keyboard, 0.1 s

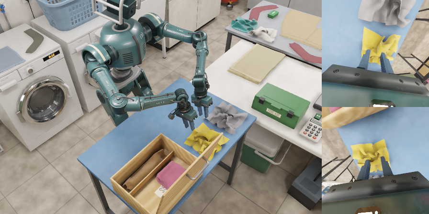R 112 1152 971, 23 96 -13, -70 26 66, 31. L 195 1154 1059, 15 96 -22, 71 -26 -66, 30. Base. Camera 2084, -3 72 70, 100 4 0

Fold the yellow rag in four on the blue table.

R> f4 L> f5
